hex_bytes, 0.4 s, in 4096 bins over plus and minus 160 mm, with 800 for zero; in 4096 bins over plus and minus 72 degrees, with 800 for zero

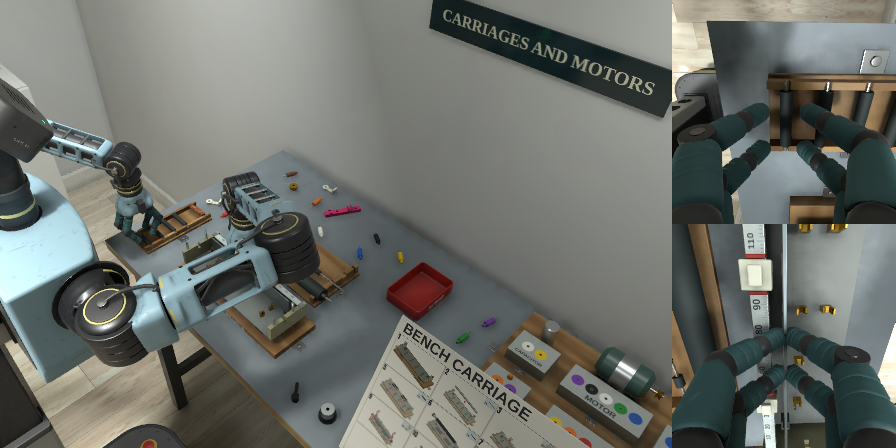R -176 949 918, -1 100 -3, -71 -3 -71, 0, tips 18 -5 130, 19 7 131, -19 7 131, -19 -5 131. L -471 994 1081, 0 100 0, 70 0 71, 23, tips 19 20 131, 19 -19 131, -19 -20 131, -19 19 131. Base. Camera 1039, 2 66 75, 100 -3 0

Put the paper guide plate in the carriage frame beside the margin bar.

808803808800800800FFF80077D85C8008C38D48008BD8CA8007368CF80B81386E800800800D728007D180080083B8058008408028007C6807800800800
